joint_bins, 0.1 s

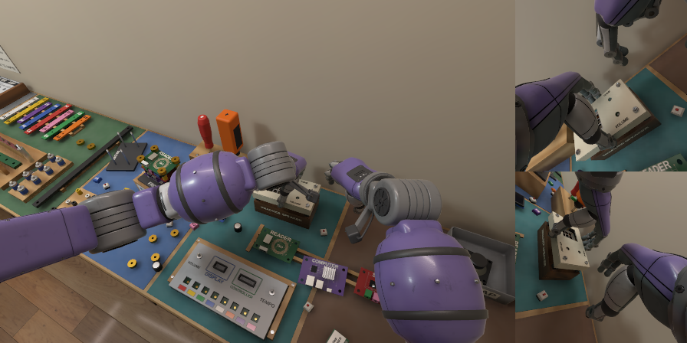R joints 57 34 -29 93 56 -56 -32, 604 -155 116, 35 1 -94, 58 79 22, 68, tips 15 5 124, 24 88 126, 6 88 126, -10 40 66. L joints 71 2 -54 78 4 -87 48, 589 -28 84, 3 15 -99, -100 0 -3, 75, tips 14 -3 125, 21 -93 126, 3 -92 125, -13 -91 121. Torso joints 455. Base. Camera 182 -197 630, 58 36 -74, 45 -89 -7

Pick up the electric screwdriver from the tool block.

128 128 128 128 128 128 128 182 128 128 128 128 128 128 128 128 128 128 128 128 128 128 128 128 128 128 128 159 128 128 128 128 128 128 128 128 128 128 128 128 128 128 128 128
